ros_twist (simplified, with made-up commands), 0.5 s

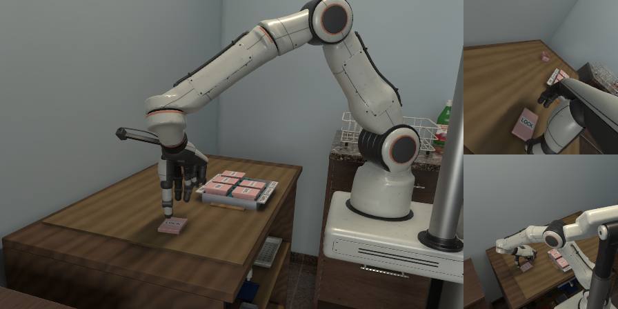R 581 168 82, -1 0 -100, 15 -99 0, 94, tips 21 9 177, 34 124 178, 9 124 178, -14 57 93, -30 55 84. Base. Camera 153 1012 459, 30 -92 -25, -95 -32 4

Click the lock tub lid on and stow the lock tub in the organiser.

twist: {linear: {x: 0.013, y: 0.005, z: -0.091}, angular: {x: 0.00, y: 0.00, z: 0.00}}
gripper: {position: 0.094}
thumb: {thumb_x: 0.000, thumb_y: 0.000, thumb_z: 0.000}
index: {index_x: 0.000, index_y: 0.000, index_z: 0.000}
middle: {middle_x: 0.000, middle_y: 0.000, middle_z: 0.000}
ring: {ring_x: 0.000, ring_y: 0.000, ring_z: 0.000}
little: {little_x: 0.000, little_y: 0.000, little_z: 0.000}
cmd_vel: {linear: {x: 0.000, y: 0.000}, angular: {z: 0.000}}
